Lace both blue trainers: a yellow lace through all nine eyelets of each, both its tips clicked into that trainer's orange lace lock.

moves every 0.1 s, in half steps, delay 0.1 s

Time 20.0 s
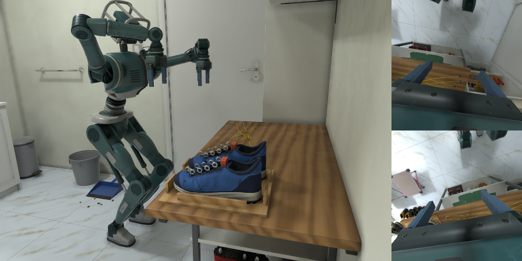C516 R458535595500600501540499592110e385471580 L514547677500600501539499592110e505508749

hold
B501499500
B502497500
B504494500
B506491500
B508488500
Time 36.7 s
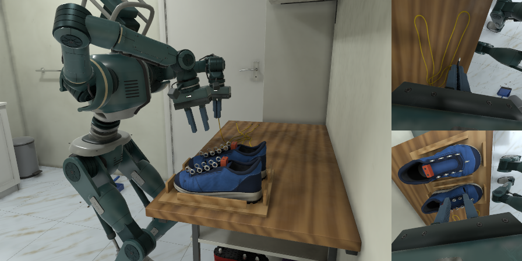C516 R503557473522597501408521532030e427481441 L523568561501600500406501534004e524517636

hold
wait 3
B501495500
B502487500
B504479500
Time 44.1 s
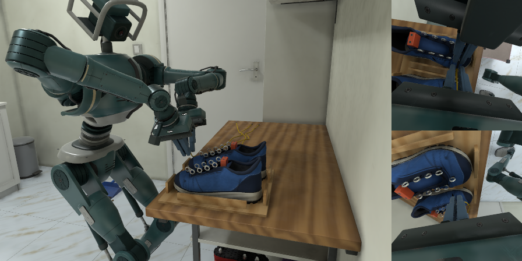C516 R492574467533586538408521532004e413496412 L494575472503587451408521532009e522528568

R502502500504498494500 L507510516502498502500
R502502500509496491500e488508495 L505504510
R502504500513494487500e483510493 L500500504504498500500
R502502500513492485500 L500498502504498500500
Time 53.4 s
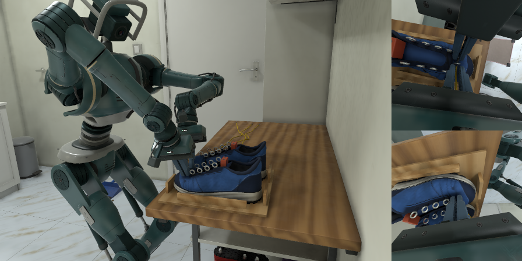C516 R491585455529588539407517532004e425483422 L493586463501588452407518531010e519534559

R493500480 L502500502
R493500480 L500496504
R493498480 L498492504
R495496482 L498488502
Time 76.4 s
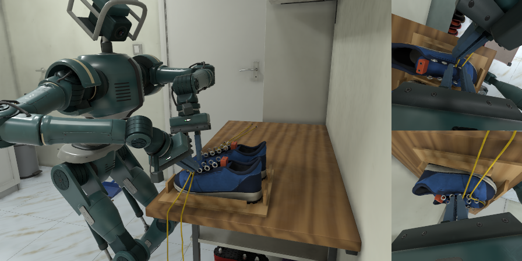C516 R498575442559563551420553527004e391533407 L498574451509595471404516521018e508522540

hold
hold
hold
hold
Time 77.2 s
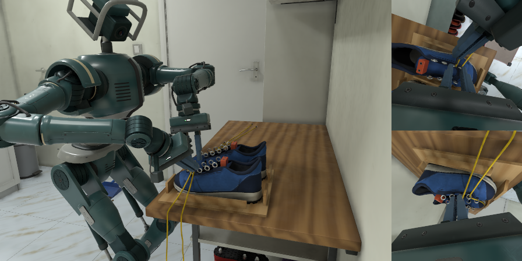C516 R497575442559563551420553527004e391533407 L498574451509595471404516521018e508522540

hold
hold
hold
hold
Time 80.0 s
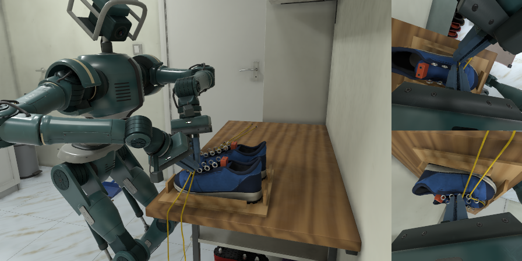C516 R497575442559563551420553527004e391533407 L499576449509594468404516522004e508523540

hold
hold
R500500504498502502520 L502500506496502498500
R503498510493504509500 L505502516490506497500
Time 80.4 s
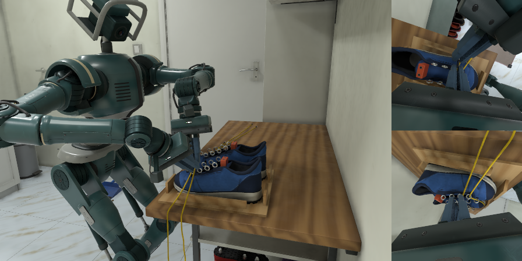C516 R497575442559563550420553527010e391533407 L499576449509594468404517522004e509523541

R503494518487508515500 L508506530484508495500
R506492524483510519500 L511508539478510496500
R506492526479514522500 L511506545474512494500
R504492524477514522500 L511508547474514494500
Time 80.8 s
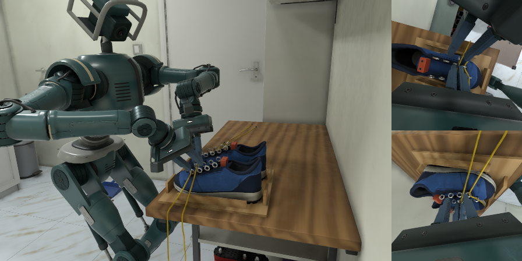C516 R498574445555572543416547528030e395532407 L500577455510590457406522525004e515525550

R504490524479514522500 L509508545475514494500
R504492522481512519500 L509506541477512494500
R505496520485510517500 L509508537482508495500
R507504520489508511500 L510512531486506497500
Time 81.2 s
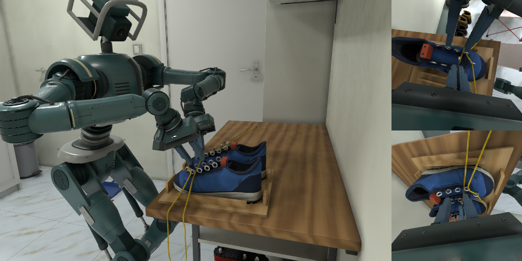C516 R499573451544586524412537530030e408530407 L502578465509579439410533529004e523530570

R512512521492506507500 L512516525492504499500
R514520523 L517518519
R513522517 L519516511
R509518511 L520508497e500496500
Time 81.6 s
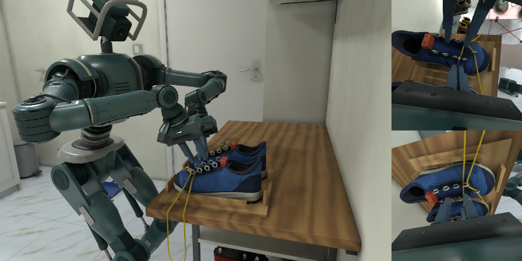C516 R501575454541589519411534531030e414531408 L505581470508576435411535530004e524533576

R504510506 L517500491e499492492
Le500494494
hold
hold
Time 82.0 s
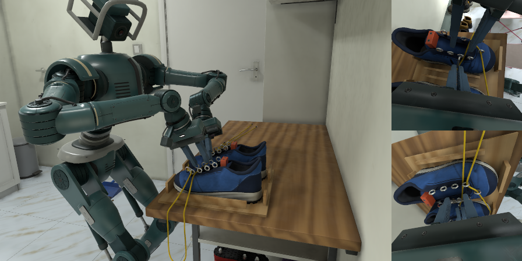C516 R502578456541589519411534531030e415532408 L508582469508576435411535530004e524532576

hold
hold
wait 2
R498500502502500500480 L498508498
R496502502 L498514496
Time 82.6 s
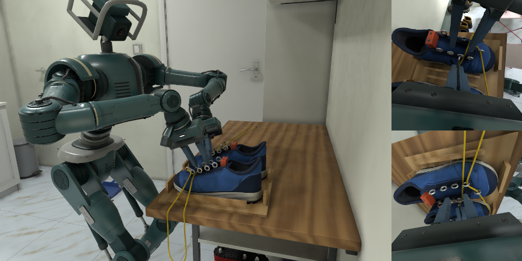C516 R502578456541589519411534531030e415532408 L508582469508576435411535530004e524532576

R500508502 L498512494
R504514502 L498506494
R506518502 L497502490
R506516502 L495500486
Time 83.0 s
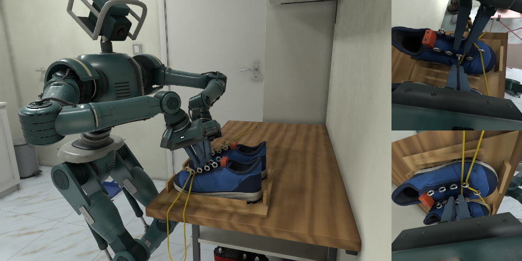C516 R502579456541589520411534531010e415533408 L507584468508576435411535530004e523534575

R504512502 L493498484
R502506500 L493496482
R502502500 L495498486
L497498490
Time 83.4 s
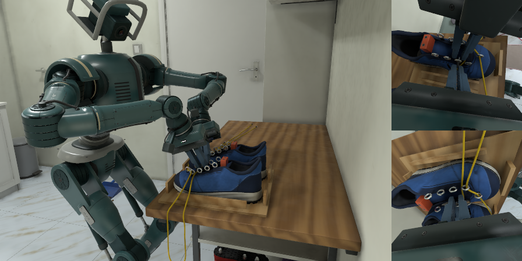C516 R503582457541589520411534531010e416534409 L506584465508576435411535530004e523534572

hold
hold
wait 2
R500500500500500500490
hold
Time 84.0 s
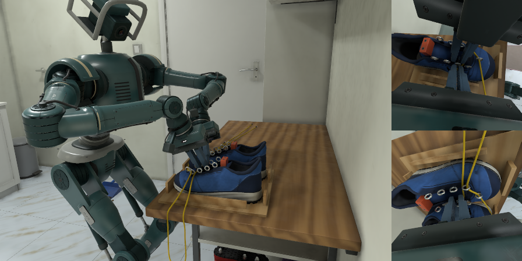C516 R503582457541589520411534531010e416534409 L506584464508576435411535530004e522534570

hold
hold
hold
hold
L498500500500500500510
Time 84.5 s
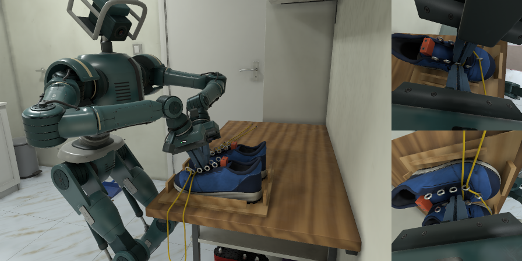C516 R503582457541589520411534531004e416534409 L506584464508576435411535530004e522534570

R500500498498500500500 L496502500500500500506
R498498496490504503500 L496502502498500500500
R495496492480508507500 L500500502496502500500
R495490488472510508500 L502500502490504503500
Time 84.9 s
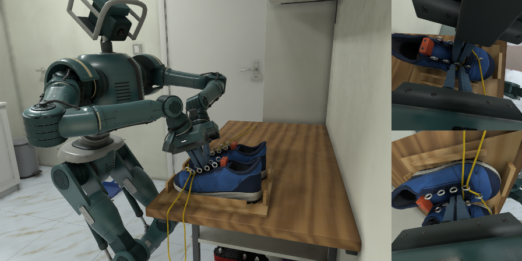C516 R503582456540590517411534531004e417534409 L505584464508575435411535529010e522534571

R493488484469512510500 L502498502486506505500
R491486485470512508500 L500496504486506505500
R491484485476510506500 L500494502488504503500
R489484487486506503500 L498494502492502503500
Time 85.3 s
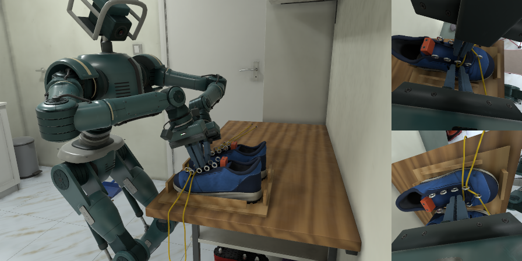C516 R501579453534594493411534531004e425531411 L506583464503569428411535530009e523537576

R489486489496500502500 L496492502
R491488489508496499500 L496488504502498500500
R493486490516494495500 L496482504508498497509
R492482495514496495500 L494478504510496495500
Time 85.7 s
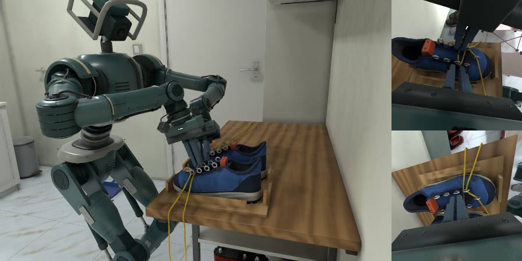C516 R499576451533594491411534531004e423530410 L505582465503568427411535529009e523537577

R492482499e481486493 L492480505512496497500
R496488500510494493500 L494486500516494499500
R500498500517490489500 L495492492518492501500e497464464
R502506498523486484500 L495496488520490503500e493468454
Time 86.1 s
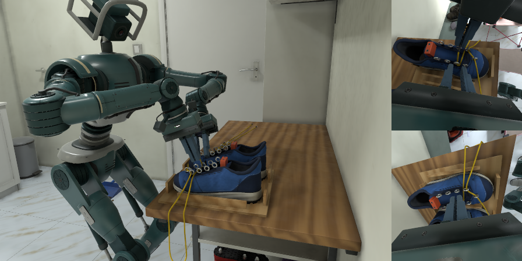C516 R498573451537593500412535531004e417528408 L504578466506574433411534529018e523532573

R504508500523486482500 L493496488522490504500
R502508500525486482500 L493496490522490504500
R500506500525486482500 L495496490522490504500
R502504498525486480500 L495496488522490504500
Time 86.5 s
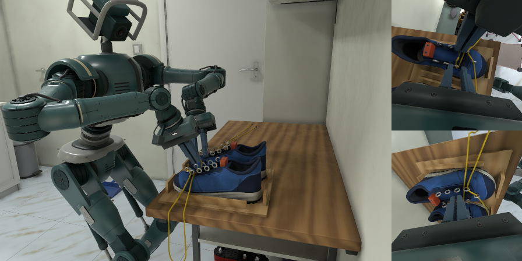C516 R499574450547586519413541528004e406530407 L503577463509584446408528528018e521526564

R502506498525486480500 L493496488522490504500
R500506498525486482500 L493496490522490502500
R500504498525486482500 L495494490522490502500
R500502498521488484500 L495496492518492503500
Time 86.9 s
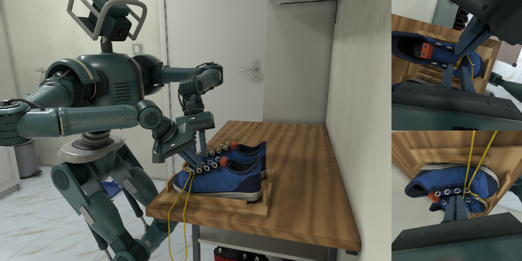C516 R499575450556574538417548528004e397532407 L502576461510592461405521524018e517522554

R500502498513492489500 L496496494512494503500
R500500500508496493500 L498498498506496502500
hold
hold
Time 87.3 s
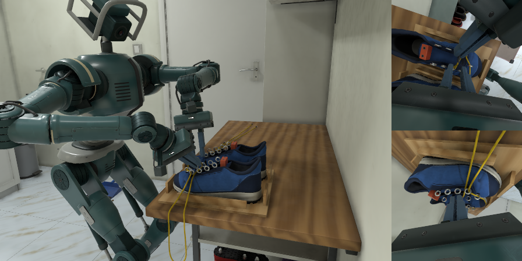C516 R499576449560563549420553529004e394534407 L501575460510595471404517522018e514520548

hold
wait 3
L497502492
L497504484500502500500
L497504482
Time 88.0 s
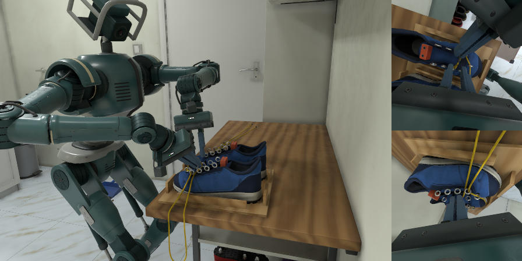C516 R499576449559564549420553529004e394534407 L501575459510595471404517522018e514520548

L499502488
L500502494
hold
hold
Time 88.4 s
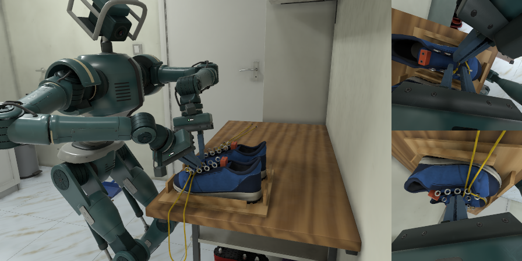C516 R499576449559564549420553529004e394534407 L500576457510595471404517523018e512521545

hold
L500498500500500500482
hold
hold
hold
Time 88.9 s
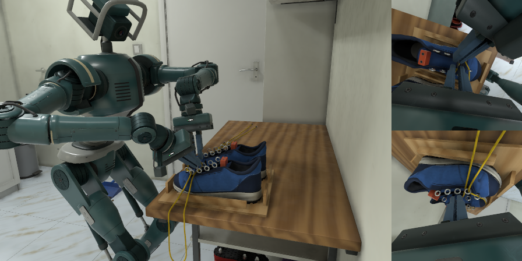C516 R499576449559564549420553529004e394534407 L500576457510595471404517522005e512521545

hold
hold
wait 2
R500500500500500500510
R500500500500500500506
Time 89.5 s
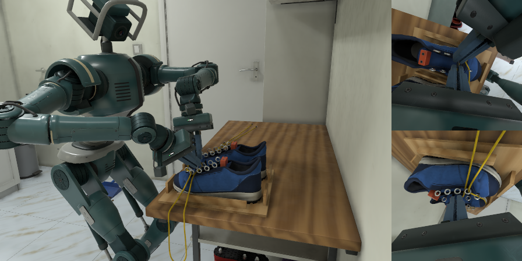C516 R499576449559564549420553529004e394534407 L500576457510595471404517522004e512521545

hold
hold
R504500496500500504521 L504500500498502496500
R507500487501500510500 L512498499497504490500
R513498479503498514500 L520494499497506482500
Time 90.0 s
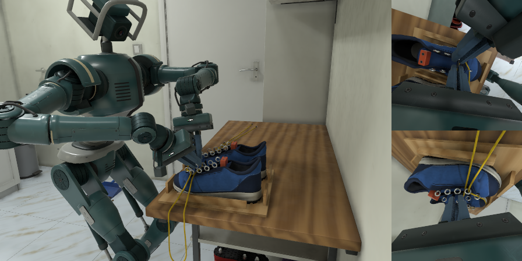C516 R499576449559564549419552529012e394534407 L500576457511595470404518523004e512521546

R514496473505498518500 L526492498496506474500
R516496473505498518500 L524494500498506474500
R513498479503500516500 L520496501499506480500
R511504489501500510500 L514502499499504488500
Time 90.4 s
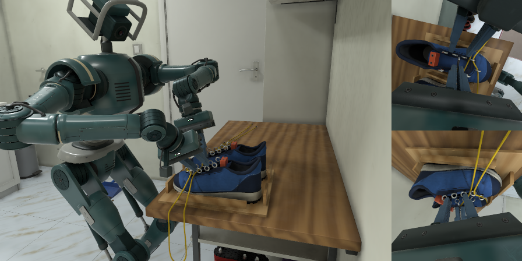C516 R502575444549569553413540529030e402534407 L506574456525591467410535527004e512517546

R510512497 L512510499500502494500
R508516501 L508514497
hold
R500502502500500500500
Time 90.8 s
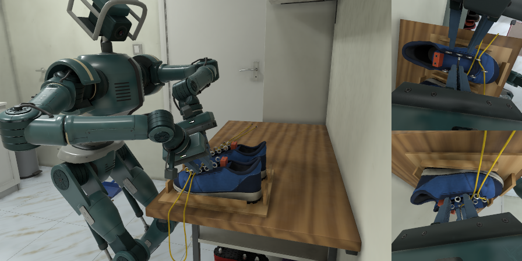C516 R504577443547570553412537529030e404535407 L508576456528590466412538528004e512518546

hold
R500500500
hold
hold
hold
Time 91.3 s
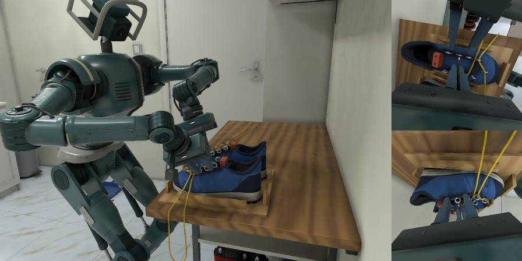C516 R504577443547570553412537529030e404535407 L508576456528590466412538528004e512518546

hold
R502500502500500500480 L504508500498500498500
R504500502502500500500 L506514498
R506504502 L506514496498498500500
R506508502 L502508494
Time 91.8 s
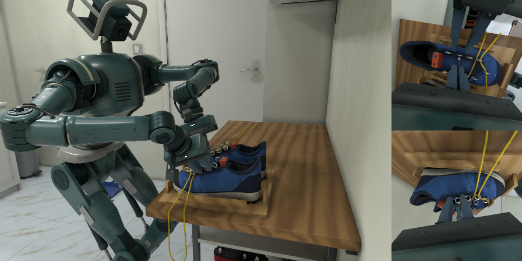C516 R505577443547570553412537530010e405536407 L509578456529589466412539527004e513519546

R506510504 L499504490500500500500
R506512502 L497504486
R504510500 L495504484
R502508500 L497504484
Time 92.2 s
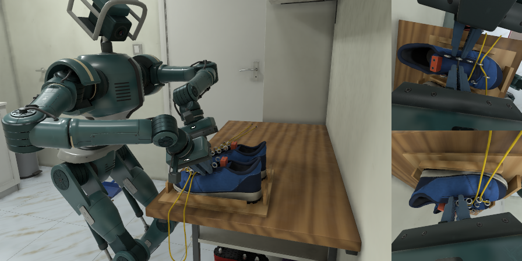C516 R506579443547570554412537530010e406537408 L508579453529589466412539527004e511520544

L497502486
L497502490
hold
hold
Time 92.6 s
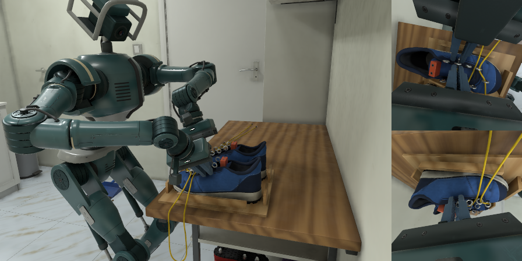C516 R506580444547570553412537530010e406537408 L508580451529589466412539527004e510521542

hold
R498500500500500500490
hold
hold
hold
